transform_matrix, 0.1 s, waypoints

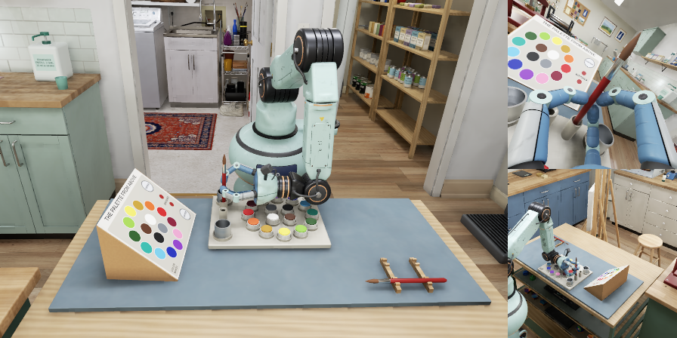R 374 -192 111, -2 -100 1, -100 2 2, 12, tips 0 -15 132, 11 8 131, -11 8 132. Base. Camera 1213 -171 591, -89 7 -45, 6 100 3
matrix: 0.024 -1.000 -0.019 0.374 0.013 0.019 -1.000 -0.192 1.000 0.024 0.013 0.111; gripper: 0.012; thumb: 0.000 -0.015 0.132; index: 0.011 0.008 0.131; middle: -0.011 0.008 0.132
base: 0.000 0.000 0.000

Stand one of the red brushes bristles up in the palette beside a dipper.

matrix: 0.016 -1.000 -0.021 0.374 0.011 0.021 -1.000 -0.193 1.000 0.016 0.011 0.112; gripper: 0.011; index: 0.012 0.008 0.131
base: 0.001 0.000 0.000
